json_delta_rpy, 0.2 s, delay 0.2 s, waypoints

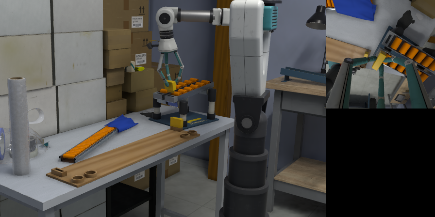R 443 -476 952, -6 -14 -99, -42 -89 16, 17, tips 0 -20 199, 10 9 197, -9 8 197. Base. Camera -218 1335 1307, 35 -91 -24, -93 -36 2

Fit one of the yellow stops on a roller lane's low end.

{"arm": {"position": {"x": -1.1, "y": -0.4, "z": -13.9}, "rotation": {"roll": 2.3, "pitch": -0.9, "yaw": 1.2}, "grip": 0.02, "thumb": {"thumb_x": 0.0, "thumb_y": 11.4, "thumb_z": -3.4}, "index": {"index_x": -5.4, "index_y": -6.4, "index_z": -2.7}, "middle": {"middle_x": 6.1, "middle_y": -6.4, "middle_z": -2.6}}, "base": {"forward": 0.4, "left": 0.0, "turn_left": 0.1}}
